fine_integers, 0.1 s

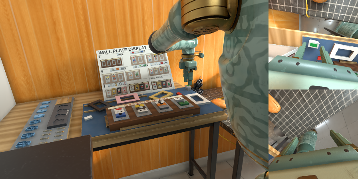R 465 -242 113, 0 0 -100, 0 -100 0, 110. L 571 199 69, 0 0 -100, -96 -26 0, 48. Base. Camera -437 348 408, 93 14 -34, 12 -99 -8
46535,-24182,11318,31405,21,4,11000,57142,19861,6881,-24955,19076,-23,4765,0,0,0

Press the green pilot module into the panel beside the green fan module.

46535,-24177,11317,31400,22,15,11000,56971,19811,5726,-24961,19066,-19,4765,17,19,-3
